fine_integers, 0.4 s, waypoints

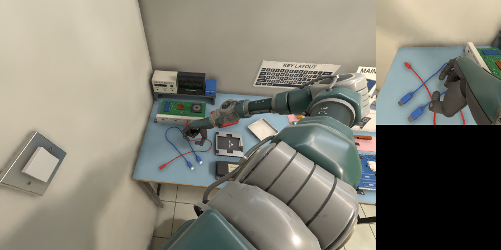R 360 -308 62, -17 54 -82, 93 36 4, 15, tips 17 26 106, 17 68 108, 6 44 74, -10 40 66, -21 39 60. Base. Head -42 55. Camera 105 -55 719, 42 -38 -82, -67 -74 0
36034,-30803,6232,-14745,-21681,-4981,1509,1724,2584,10631,1744,6799,10806,637,4387,7423,-994,4028,6601,-2144,3886,5962,0,0,0,-7385,9604

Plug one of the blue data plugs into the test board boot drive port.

34457,-29802,6175,-9493,-23924,-3411,1522,1719,2579,10630,1746,6803,10802,638,4389,7434,-998,4035,6617,-2067,3900,5943,-1,-2,-4,-7380,9605
